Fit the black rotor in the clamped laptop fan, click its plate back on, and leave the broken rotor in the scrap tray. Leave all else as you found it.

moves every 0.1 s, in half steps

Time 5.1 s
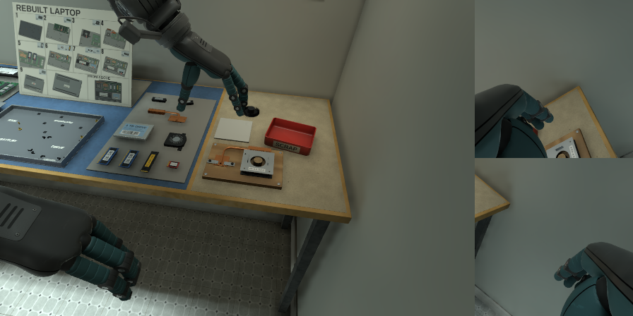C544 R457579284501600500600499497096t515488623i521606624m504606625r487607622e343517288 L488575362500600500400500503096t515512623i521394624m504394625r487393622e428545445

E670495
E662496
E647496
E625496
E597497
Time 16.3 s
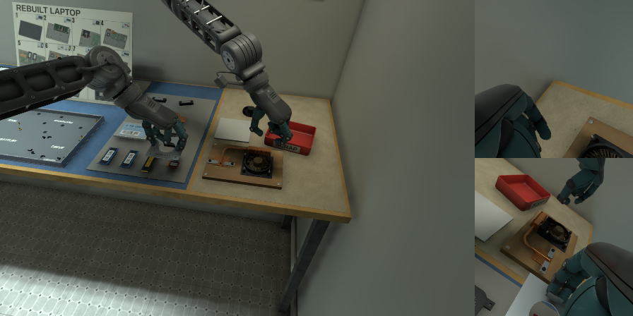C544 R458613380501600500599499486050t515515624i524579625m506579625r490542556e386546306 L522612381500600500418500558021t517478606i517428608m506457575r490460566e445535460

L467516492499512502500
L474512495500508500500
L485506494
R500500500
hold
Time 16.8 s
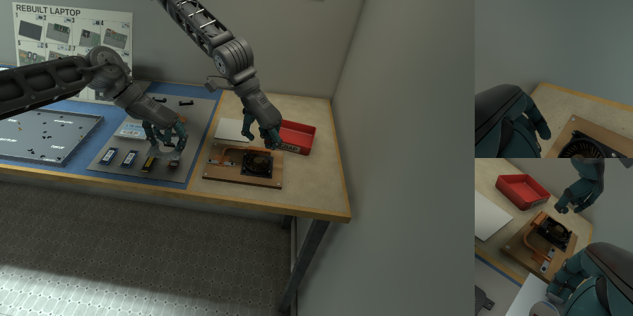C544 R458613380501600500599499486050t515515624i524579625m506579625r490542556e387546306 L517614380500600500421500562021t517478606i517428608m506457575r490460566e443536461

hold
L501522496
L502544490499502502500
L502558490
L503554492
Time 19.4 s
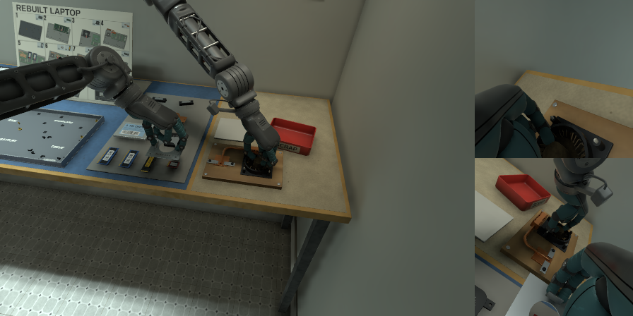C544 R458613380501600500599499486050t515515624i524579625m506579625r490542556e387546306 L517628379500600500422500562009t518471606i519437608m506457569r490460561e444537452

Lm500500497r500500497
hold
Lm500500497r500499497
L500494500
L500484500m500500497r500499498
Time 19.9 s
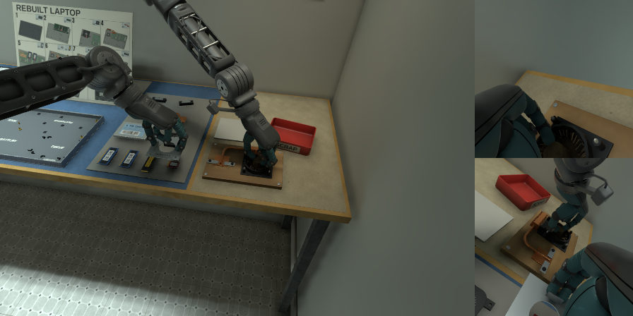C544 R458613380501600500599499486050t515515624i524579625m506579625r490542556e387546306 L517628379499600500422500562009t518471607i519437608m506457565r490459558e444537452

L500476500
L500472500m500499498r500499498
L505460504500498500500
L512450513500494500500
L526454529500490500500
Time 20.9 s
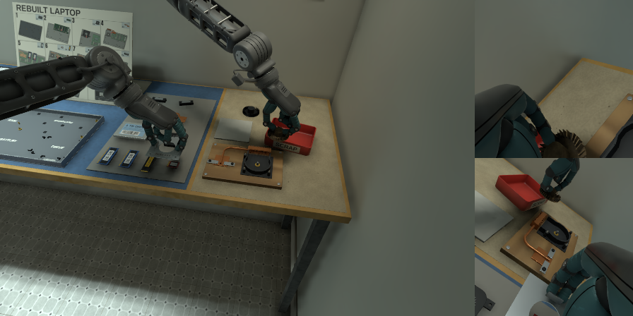C544 R458613380501600500599499486050t515515624i524579625m506579625r490542556e387546306 L533615397499600500410500543010t518471607i519437608m506456563r490458556e446534462

L565504577500476500500
L560510569501480498500
L543520552501488498500
L526526529
L510520512
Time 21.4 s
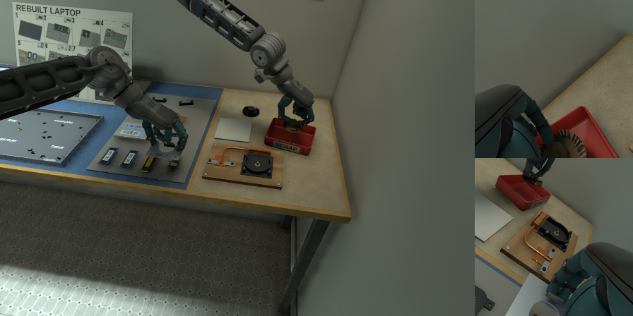C544 R458613380501600500599499486050t515515624i524579625m506579625r490542556e387546306 L544619411500600500405500532010t518471607i519437608m506456563r490458556e451531460

hold
hold
hold
L494526498
L490550498500498500500
L491554497
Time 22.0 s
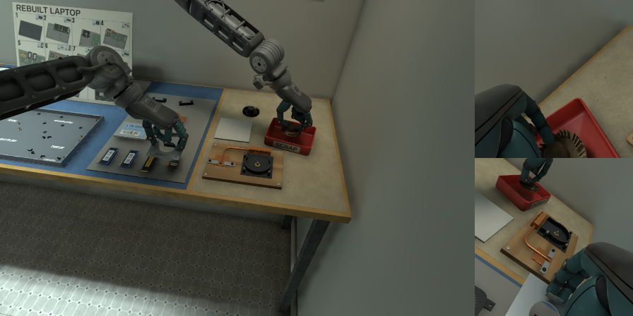C544 R458613380501600500599499486050t515515624i524579625m506579625r490542556e387546306 L543624411500600500405500532010t518471607i519437608m506456563r490458556e451532456

L496542499
L502528501
L500518500
L500508500
hold
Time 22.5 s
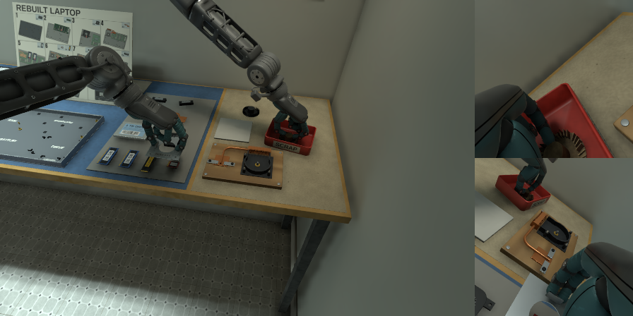C544 R458613380501600500599499486050t515515624i524579625m506579625r490542556e387546306 L543631411500600500405500532010t518471607i519437608m506456563r490458556e453532450

hold
hold
L500502500t500497499i500505498
Lt500500499i500501500
L500502500t500502500i500498500
Lt500505500i500496500
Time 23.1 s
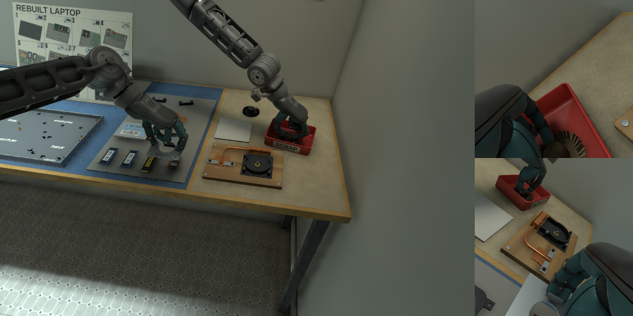C544 R458613380501600500599499486050t515515624i524579625m506579625r490542556e387546306 L543632410500600500405500532011t518471606i518436609m506456563r490458556e453532450

Lt499508500i499491499m500501503r500501503
L500498500t499508500m500500506r500501505
L500488500t499503500i499495499m500502507r500500506
L500476500i499499500m500500506r500501506
L499468502t500498500m500500505r500501505
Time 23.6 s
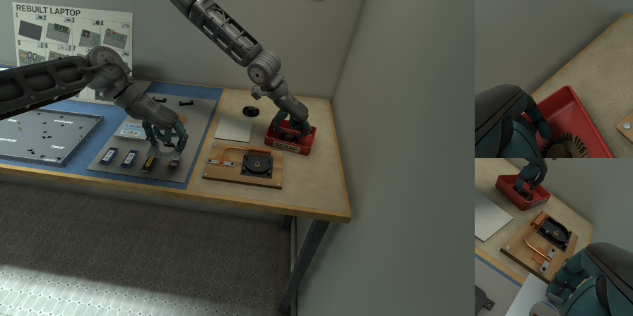C544 R458613380501600500599499486050t515515624i524579625m506579625r490542556e387546306 L543629411500600500405500532022t517479607i517428608m506457570r490459562e452532452

L497464501m500499504r500501504
L493454508499494502500e483500545
L486448516500488500500
L474456531500480500500
L464470540500472500500
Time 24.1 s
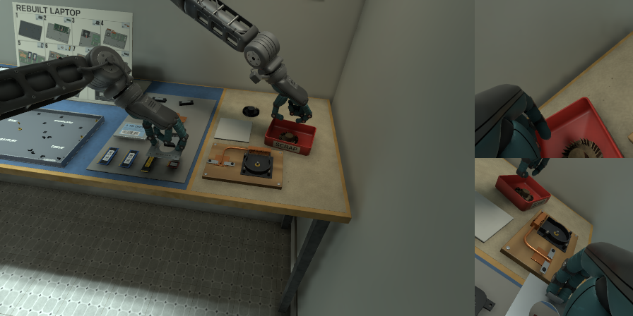C544 R458613380501600500599499486050t515515624i524579625m506579625r490542556e387546306 L540618414500600500403500524021t517478607i517428608m506456574r490460566e446533464

L462484546500466500500
L462494546500464500500
L460500545499464502500
L461502543500466500500
L462502544500466500500
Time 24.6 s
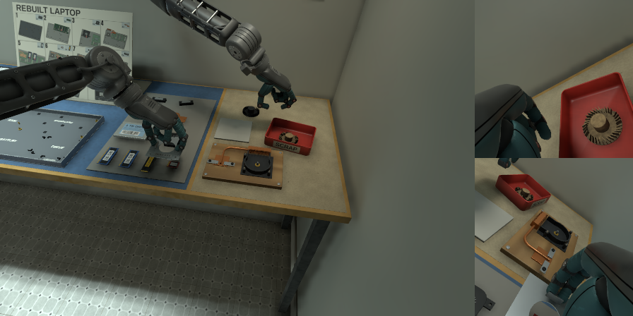C544 R458613380501600500599499486050t515515624i524579625m506579625r490542556e387546306 L530616426500600500400500493021t517478607i517428608m506456574r490460566e432538470

L462502544500464500500
L461500547500464500500e461506513
L456500550500466500500
L451502558502468501500
L448506560502472501500
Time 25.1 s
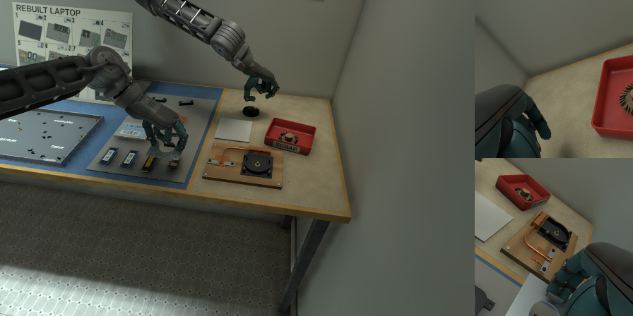C544 R458613380501600500599499486050t515515624i524579625m506579625r490542556e387546306 L519616439500600500407500462021t517478607i517428608m506456574r490460566e420540474

L456512550500484500500
L470514536500494500500
L484510520
hold
hold
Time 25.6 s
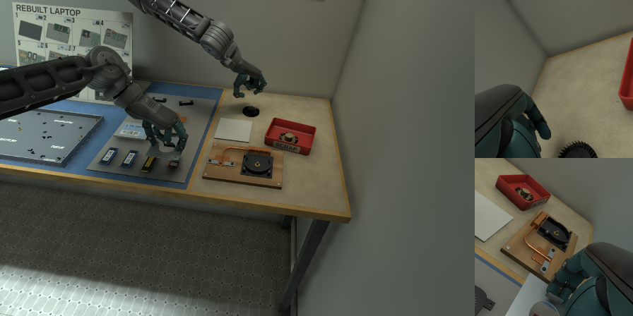C544 R458613380501600500599499486050t515515624i524579625m506579625r490542556e387546306 L512618447500600500411500455021t517478607i517428608m506456574r490460566e414539477

hold
L508522503t500501500
L514542507
L516556508
Rt503543486m499476492r500501499 L511556506
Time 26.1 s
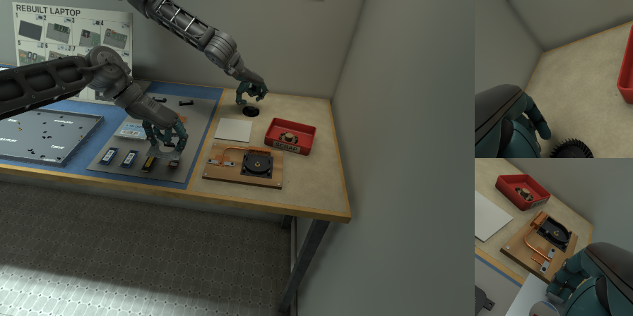C544 R458613380501600500599499486050t515515624i524579625m506579625r490542556e387546306 L514627448500600500410500455022t517479607i517428608m506456574r490460566e417540474

L506544502
L502526501
L502514501
L500510500
L500506500
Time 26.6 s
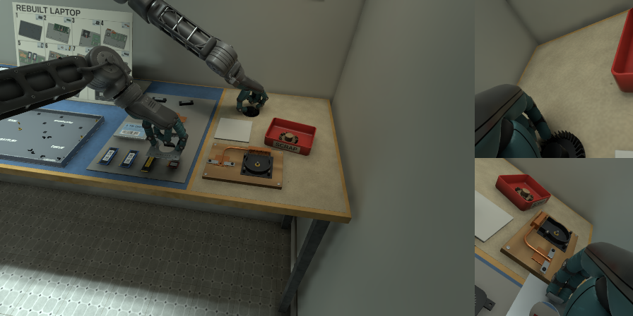C544 R458613380501600500599499486050t514514624i524579625m506579625r490543555e387546306 L515633448500600500410500456022t517479607i517428608m506456574r490460566e419541470

hold
hold
L500500500
Lt500495500i500505500
hold
Li500505500
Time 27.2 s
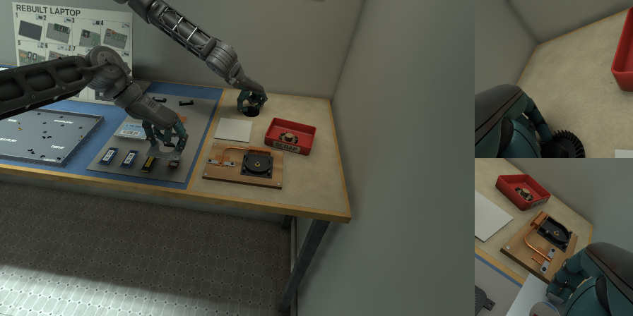C544 R458613380501600500599499486050t514514624i524579625m506579625r490543555e387546306 L515633448500600500410500455016t517475607i517432608m506456574r490460566e419541470

Li500505500
Rt505544485 Lt500499500i500505500
Lt501498500i501505500
Lt501497500i501505500
Lt500500499i500501499
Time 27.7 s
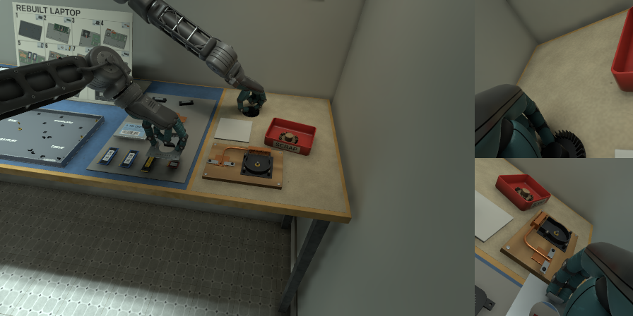C544 R458613380501600500599499486050t514515624i524579625m506579625r490543555e387546306 L515633448500600500410500455011t518473607i518437609m506456574r490460566e419541470

Lt500498499i501503498m500500499r500500499
Lt500495497i501505496m500500497r500500497
Lt500493498i501506497
Li501508497m500500497r500500497
Lt500494498m500500497r500500497
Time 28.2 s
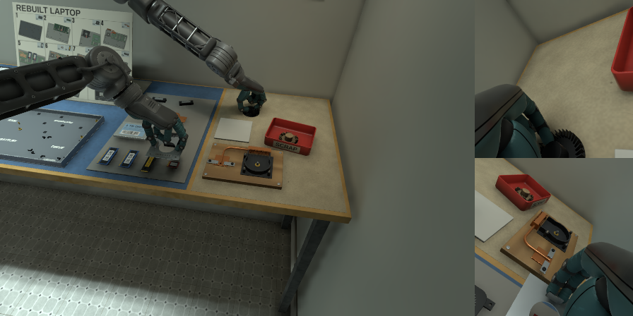C544 R458613380501600500599499486050t514515624i524579625m506579625r490543555e387546306 L515633448500600500410500455010t517471606i518437608m506456571r490460562e419541470

Lm500500497
Lm500500497r500500497
L500498500
L500490500m500500497r500499497e502496511
L500480500
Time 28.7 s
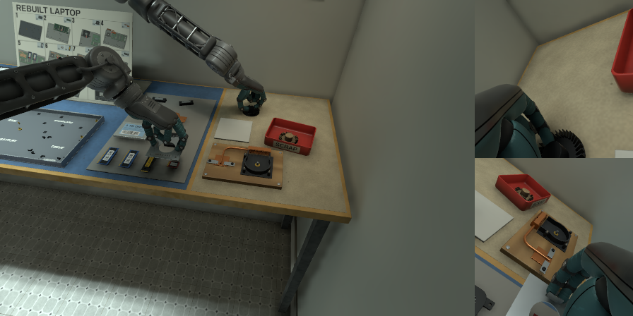C544 R458613380501600500599499486050t514515624i524579625m506579625r490543555e387546306 L515632448500600500410500455010t517471607i518437608m506456566r490459558e419541471

L500460500
L500446496499502502500m500500497r500499498
L501438485499508502500
L502442473500518500500
L500456453500526500500
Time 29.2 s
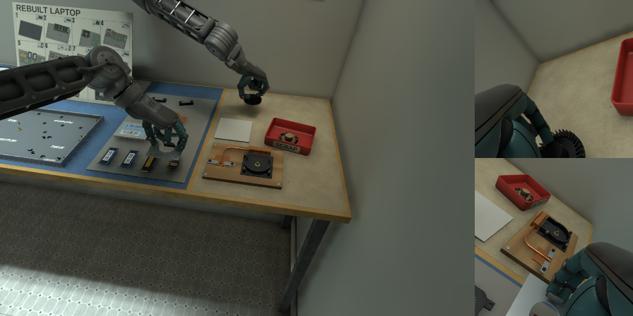C544 R458613380501600500599499486050t514515624i524579625m506579625r490543555e387546306 L515618444500600500407500463010t517471607i518437608m506456563r490458556e417539477

L502472437500530500500
L504486427500534500500
L504496425500536500500e523498496
L503500429500536500500e527496497
L503500433500538500500
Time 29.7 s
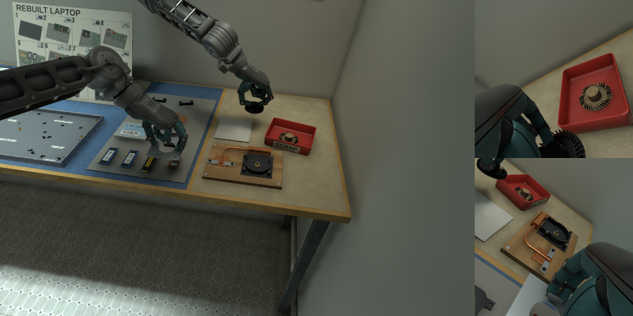C544 R458613380501600500599499486050t514515624i524579625m506579625r490543555e387546306 L516615426500600500400500494010t517471607i518437608m506456563r490458556e421538477

L502500432498538499500
L503500435498538499500
L503500435500538500500
L503498435500538500500
L502498430499536502500
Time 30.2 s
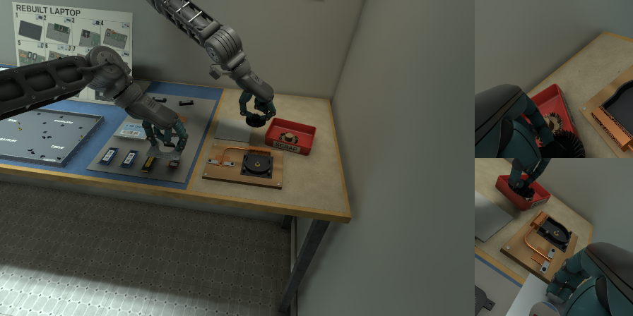C544 R458613380501600500599499486050t514515624i524579625m506579625r490543555e387546306 L516615409500600500404500528010t517471607i518437608m506456563r490458556e429537474

L503500429499536502500
L504500425498538499500
L503500422500538500500
L504502414500534500500
L505508410500530500500e548492450
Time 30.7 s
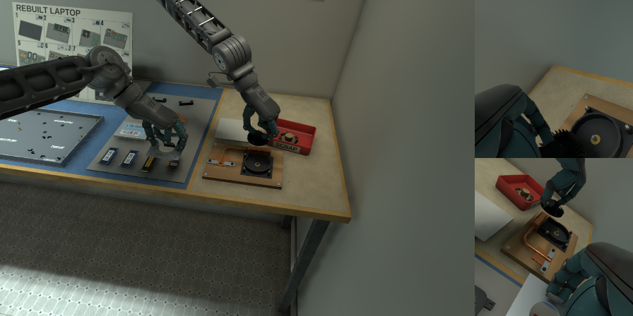C544 R458613380501600500599499486050t514515624i524579625m506579625r490543555e387546306 L517616388500600500418500557010t517471607i518437608m506456563r490458556e440536467

L502522426500520500500
Rt506544485i498476494m500476491 L502534448500510500500
L498538471
L500530489
L500516500
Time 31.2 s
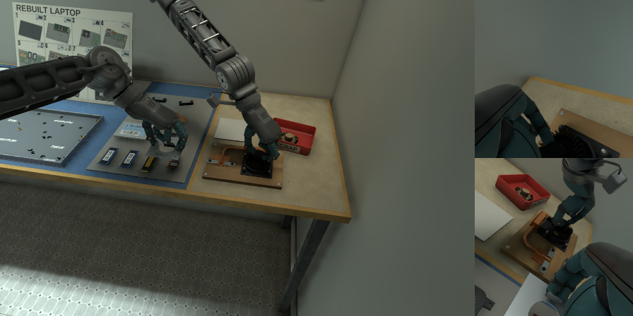C544 R458613380501600500599499486049t516514624i524578625m508578625r490543555e387546306 L517623378500600500422499563010t517471607i518437608m506456563r490458556e445536455

L499506502
hold
hold
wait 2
L500502500
L502506501499500502500
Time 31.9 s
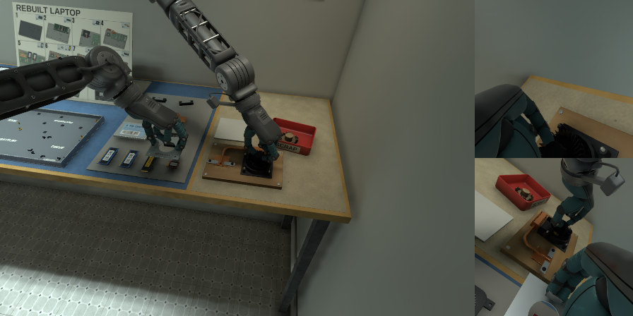C544 R458613380501600500599499486049t516514624i524578625m508578625r490543555e387546306 L517624378500600500422500562010t517471607i518437608m506456563r490458556e445536455

L501510503499500504500
L501510503499500504500
L499510502
L500510500
L501510498
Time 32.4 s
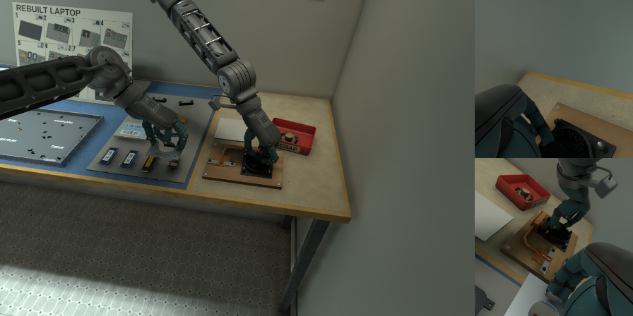C544 R458613380501600500599499486049t516514624i524578625m508578625r490543555e387546306 L517626379497600500422498562010t517471607i518437608m506456563r490458556e446536454

L503510499
L503508499
L500508500
L500506500
L500506500
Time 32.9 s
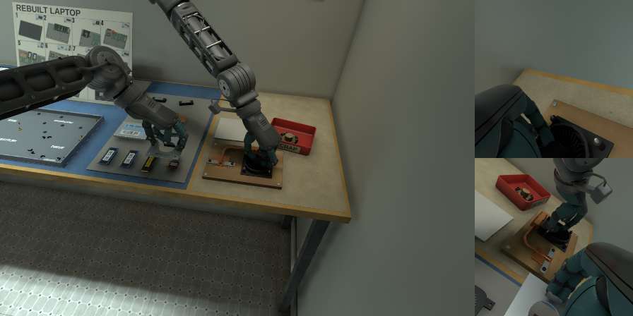C544 R458613380501600500599499486049t516514624i524578625m508578625r490543555e387546306 L517629379497600499422498562010t517471607i518437608m506456563r490458556e446536452

hold
hold
L502502501t500496498i501506498m500499500r500499500
L502500501t500499499i500502499
Lt500501500i500499500m500501500r500501500
Rt503544485m498477492 Lt500504501i500497500m500501500r500501500
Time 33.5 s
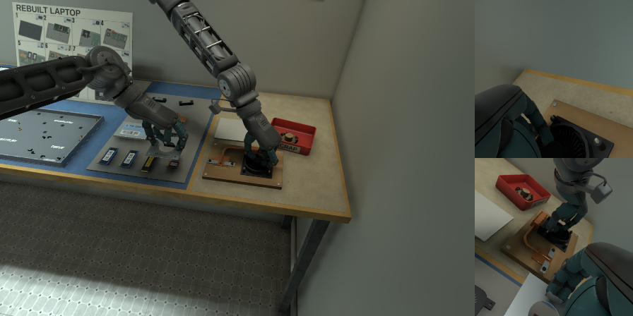C544 R458613380501600500599499486049t516514624i524578625m508578625r490543555e387546306 L517629379497600500422498563011t517472607i518436608m506456563r490458556e446536452

Lt499506500i499495500
L500498500t499509501i499491499m500500505r500501504
L498488499t499508501i499494500m500500508r500502506
L497474501t500505499m500500509r500502506
L500458504t500499499m500500506r500501506
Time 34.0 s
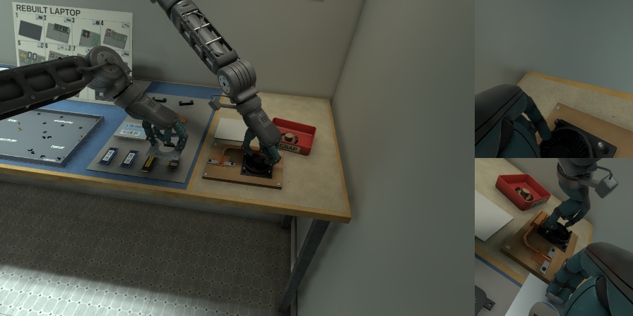C544 R458613380501600500599499486050t515514624i524578625m507578625r490543555e387546306 L517625379498600499422498562024t517482607i517428608m506457571r490460562e446536454

R504500500 L506450507t500497499m500500504
R526500499 L515446518500496500500r500499503
R556500499502500501500e538506506 L526444533500490500500t500498500
R585498500 L542452554500480500500r500500501
R604498496502500501500 L554464567501474498500
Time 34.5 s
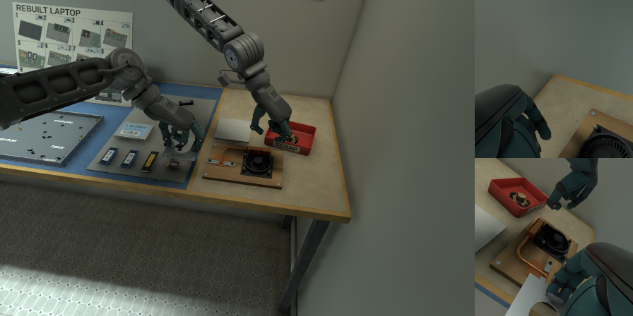C544 R471613380501600501599499486050t515514624i524578625m507578625r490543555e393547308 L524612387498600499416499554021t516478607i517428608m506457574r490460566e446534462

R610498496504500501500 L557472577501468498500e504490525
R612498497 L560474580501464498500e505490521
R613498495504500501500 L564474581501464498500
R613498495504500501500 L561476578501468498500
R611500494504500501500e582488522 L548480565501478498500
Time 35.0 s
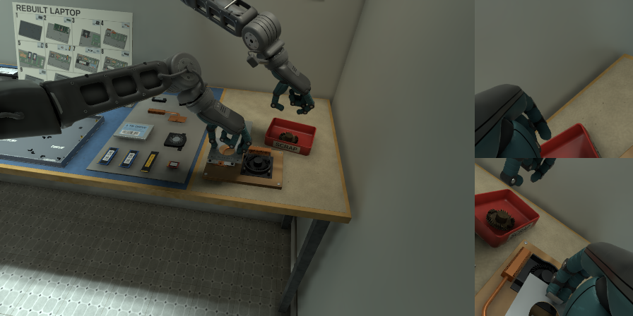C544 R500613379499600504599502486050t515514624i524578625m507578625r490543555e412547314 L540605408500600499404500527021t516478607i517428608m506457574r490460566e447531467

R608504497504500501500 L536486547500486500500
R591514497 L519492524
R566524499
R535526498503500499500 L498502499
R513522499
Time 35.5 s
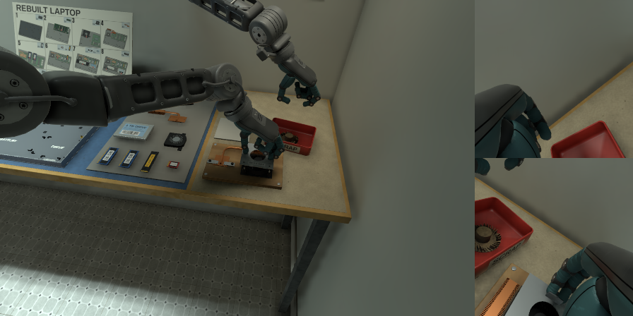C544 R518618378498600506599502486050t515514624i524578625m507578625r490543555e428544320 L543604412500600499403500524021t516478607i517428608m506457574r490460566e448530468

R501516498
R500506500
hold
hold
R500506500494500500500
R501510503490498498500
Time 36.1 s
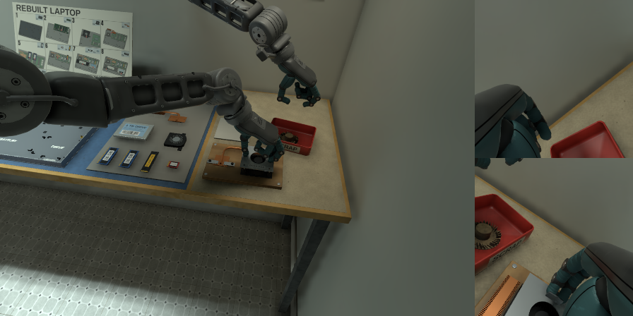C544 R518619378499600504599502486050t515514624i524578625m507578625r490543555e428543321 L543604412500600499403500524021t516478607i517428608m506457574r490460566e448530468

R500512504
R499510502496500499500
R499512497
R500510500
R498512499
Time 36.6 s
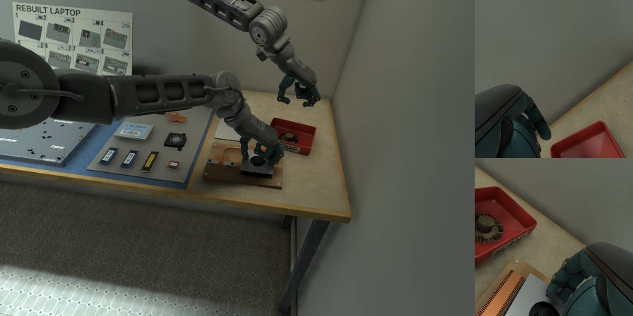C544 R518622378500600501599500486050t515514624i524578625m507578625r490543555e429543324 L543604412500600499403500524021t516478607i517428608m506457574r490460566e448530468

R494516498
R492522497
R491526497
Rt505546485i499478495m499479494
hold
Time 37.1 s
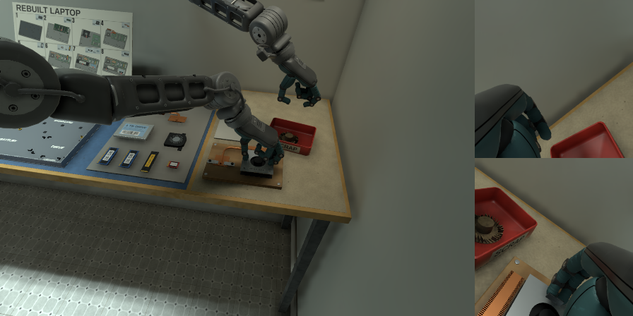C544 R518622378501600501599500486050t514512624i523577625m506577624r490543555e429543324 L544604412500600499403500524021t516478607i517428608m506457574r490460566e448530468

R489526496
hold
R489524496
R491518497
R494510498
R496502499499500502500
R498496499
hold
R499496502
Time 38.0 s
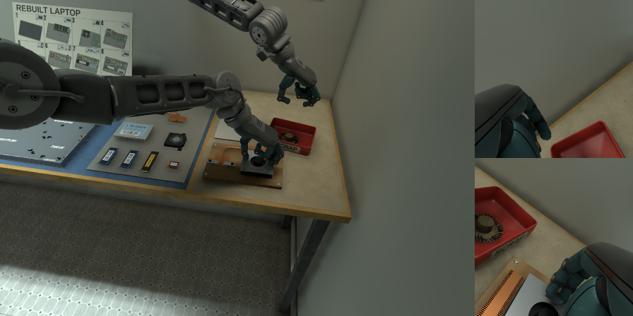C544 R518622378500600501599500486050t515513624i524578625m506578625r490543555e429543324 L543604412500600499403500524021t516478607i517428608m506457574r490460566e448530468

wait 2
R500498500t502524496i499488498m500488497
R500500500t500499500i500499500m500499500
Rt500498500i500502500m500502500
Rt500497500i500504500m500504500
Rt500491499i500511500m500511500r500499502
R500498500t500492500i500511500m500511500r500498506
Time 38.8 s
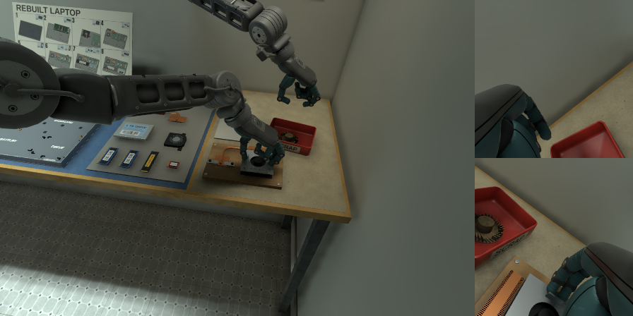C544 R518622378500600501599500486059t515508624i524583625m506582625r490543556e429543324 L543604412500600499403500524021t516478607i517428608m506457574r490460566e448530468

R500488500t500497500i500505500m500508500r500498508
R498476499t500502500i499499500m500501500r500498507
R493456495m500497500r500499505e490506475
R485438490
R468426482t500501500i500499500
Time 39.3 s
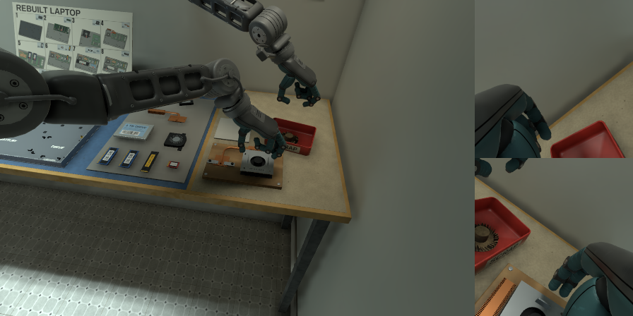C544 R517613378500600501599500486067t514506624i523587625m506588625r490540565e427544319 L543604412499600499403500524021t516478607i517428608m506457574r490460566e448530468

R454428474
R450442473
R462460477 L500500500
R479480488
hold
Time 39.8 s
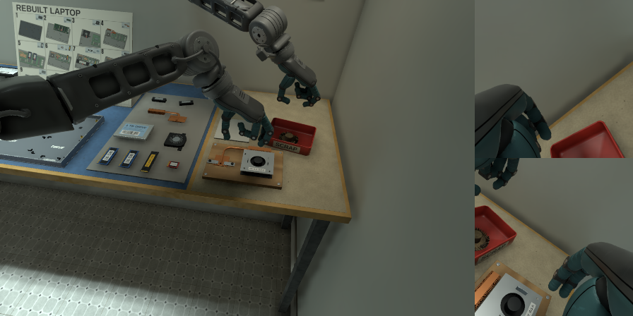C544 R507600372500600501599500486066t515506624i524586625m506587625r490540566e417546310 L543604412499600499403500524021t516478607i517428608m506457574r490460566e448530468

hold
R500500500
hold
R500500500
hold
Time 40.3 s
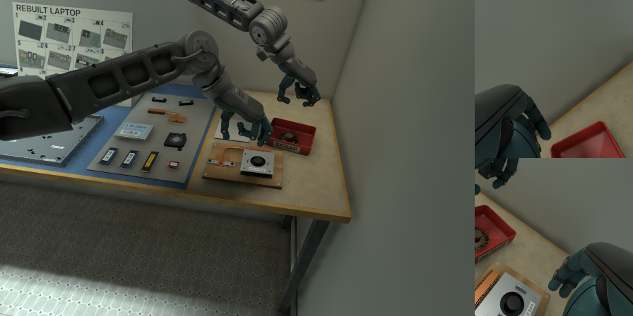C544 R507600372500600501599501486066t515506624i524586625m506587625r490540566e417546310 L543604412500600499403500524021t516478607i517428608m506457574r490460566e448530468

hold
hold
hold
hold
hold
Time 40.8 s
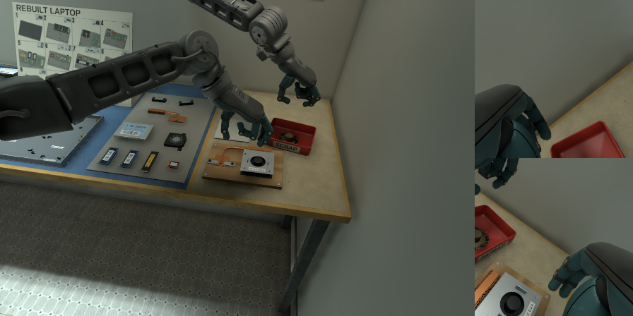C544 R507600372500600501599501486066t515506624i524586625m506587625r490540566e417546310 L543604412500600499403500524021t516478607i517428608m506457574r490460566e448530468

done
